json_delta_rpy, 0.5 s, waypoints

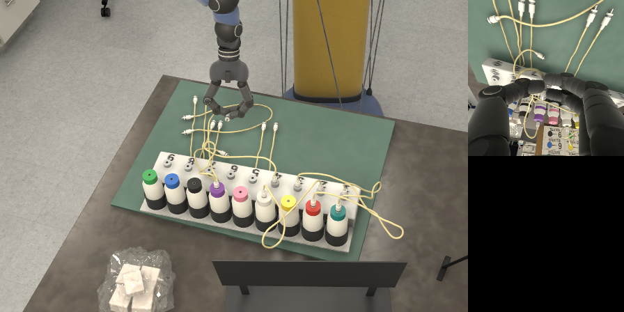R 829 -300 165, 37 -3 -93, -4 100 -5, 0, tips 0 -13 159, 15 5 159, -15 11 161. Base. Camera 2120 -38 1548, -63 -13 -77, -10 99 -8

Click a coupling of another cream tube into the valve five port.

{"arm": {"position": {"x": 15.2, "y": 12.5, "z": 14.5}, "rotation": {"roll": 17.9, "pitch": -8.1, "yaw": -29.0}, "thumb": {"thumb_x": 0.0, "thumb_y": 13.2, "thumb_z": -8.5}, "index": {"index_x": 0.0, "index_y": -7.8, "index_z": -4.7}, "middle": {"middle_x": 0.0, "middle_y": -13.6, "middle_z": -7.0}}}
